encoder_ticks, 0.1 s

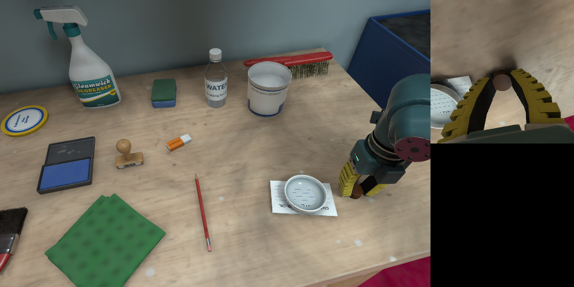R joints -49 -36 -1 100 0 -62 61, 103 26 15, 0 0 -100, -21 -98 0, 25. Torso joints 608. Camera -119 372 507, 64 -14 -76, -23 -97 -2
1492,1643,2033,3181,2047,1338,2740,25,608

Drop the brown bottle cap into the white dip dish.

1484,1631,2040,3200,2047,1324,2748,22,608
